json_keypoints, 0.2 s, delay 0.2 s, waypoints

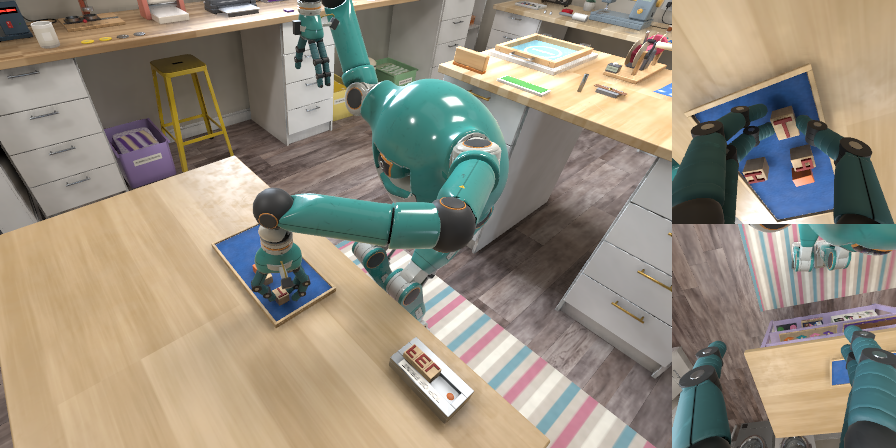R 292 -230 303, 0 0 -100, 0 100 0, 126, tips 0 -75 146, 12 74 147, -12 74 147. L 618 223 34, 0 -1 -100, 96 -28 1, 26, tips 0 21 145, 12 -26 147, -12 -17 147. Base. Camera 807 711 686, -41 -63 -66, -85 53 3
{"right": {"points": [291.8, -230.5, 422.6, 291.8, -303.5, 302.6, 291.9, -157.4, 302.6], "thumb": [0.0, -74.9, 145.6], "index": [11.5, 73.6, 146.7], "middle": [-11.5, 73.6, 146.7]}, "left": {"points": [617.7, 223.9, 154.1, 640.1, 216.1, 34.3, 596.1, 229.1, 34.0], "thumb": [0.0, 21.5, 145.0], "index": [11.5, -26.3, 146.7], "middle": [-11.5, -16.7, 146.6]}, "base": [0.0, 0.0, 0.000]}

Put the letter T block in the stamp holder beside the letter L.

{"left": {"points": [617.8, 223.8, 156.1, 644.5, 215.1, 36.3, 591.7, 230.2, 36.0], "thumb": [0.0, 26.9, 145.2], "index": [11.5, -31.6, 146.7], "middle": [-11.5, -21.2, 145.9]}, "base": [-0.1, 0.2, 0.000]}
